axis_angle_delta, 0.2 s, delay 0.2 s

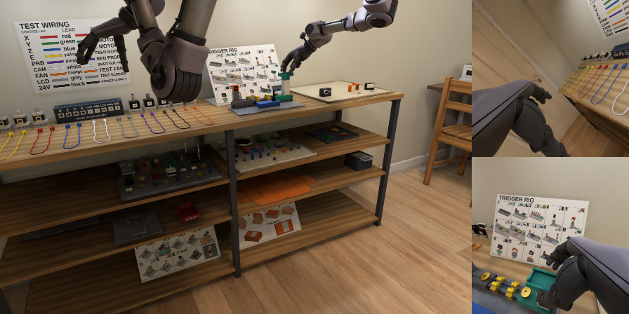R 485 -544 1010, 22 48 -85, 92 -40 1, 50, tips 15 14 124, 23 79 126, 5 79 126, -11 40 66, -27 38 59. L 472 334 1141, 12 23 -97, -62 -74 -25, 96, tips 15 12 123, 26 -105 124, 5 -106 125, -16 -106 122, -40 -102 103. Base. Camera -479 715 1236, 67 -62 -39, -69 -72 -5

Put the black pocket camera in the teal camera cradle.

right position: -0.7 1.2 3.5; rotation: -0.71 -0.06 0.70 7.5; gripper: 5.0; thumb: 0.0 -0.1 0.0; index: 0.0 0.0 0.0; middle: 0.0 -0.1 0.0; ring: 0.0 0.0 0.0; little: 0.0 0.0 0.0
left position: 0.0 0.0 0.0
base: 0.0 0.0 0.0
